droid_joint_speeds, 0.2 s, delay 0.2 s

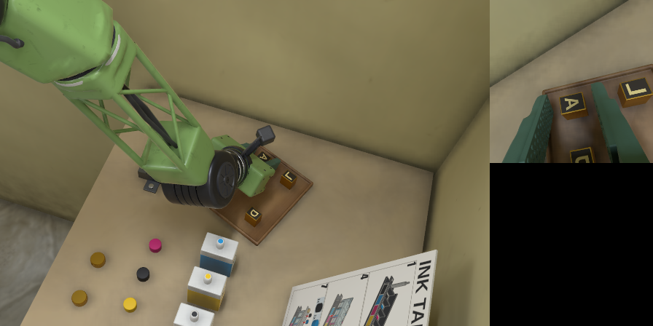R joints -4 50 104 111 37 32, 983 196 32, 51 59 -62, 76 -65 0, 40. Torso joints 583. Camera 845 -410 948, 9 54 -84, 100 -2 9

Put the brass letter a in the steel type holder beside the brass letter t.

[0.00, 0.01, 0.00, -0.01, 0.00, 0.00, 0.85, 0.000]
